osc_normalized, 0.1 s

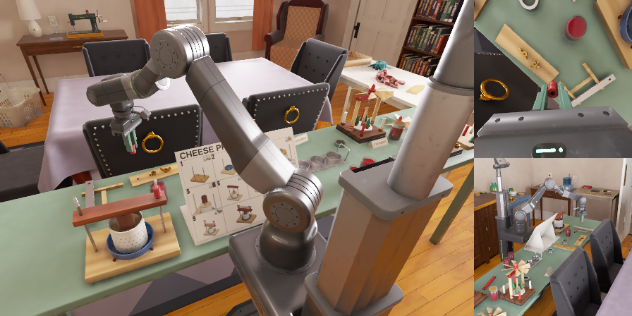R 611 319 183, 1 0 -100, -79 61 -1, 19. Base. Camera -339 343 731, 75 -35 -56, -42 -91 1

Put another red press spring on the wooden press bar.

[-0.138, 0.081, 0.070, 0.000, 0.000, 0.000, 0.99, 0.000, 0.000, 0.000]
